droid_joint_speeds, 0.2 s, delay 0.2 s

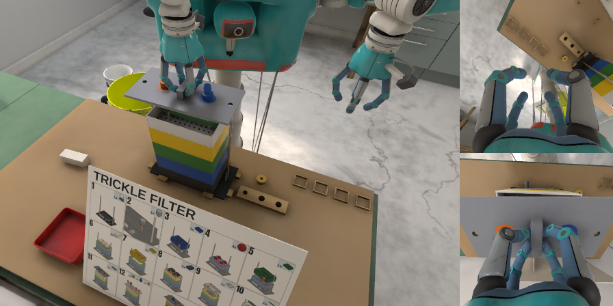R joints 99 48 -73 115 107 -88 62, 361 -99 335, 0 1 -100, 90 44 1, 20, tips 0 -16 122, 17 0 123, 0 17 122, -16 0 122. L joints 86 75 -66 120 -75 93 37, 386 270 336, 1 0 -100, 89 -46 1, 47, tips 0 30 123, 30 0 123, 0 -30 123, -29 0 123. Torso joints 480. Base. Camera 860 -15 702, -65 3 -76, -1 100 5

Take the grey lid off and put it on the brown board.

[-0.35, 0.70, 0.30, 0.36, 0.04, -0.19, -1.96, 0.96, 0.000, 0.000, 0.000, 0.000, 0.000, 0.000, 0.000, 0.000, 0.000, 0.000, 0.000, 0.000, -0.01, 0.01, 0.00, 0.00, -0.01, -0.01, -0.01, 0.63, 0.000, 0.000, 0.000, 0.000, 0.000, 0.000, 0.000, 0.000, 0.000, 0.000, 0.000, 0.000, 0.003, 0.000, 0.000, 0.00]
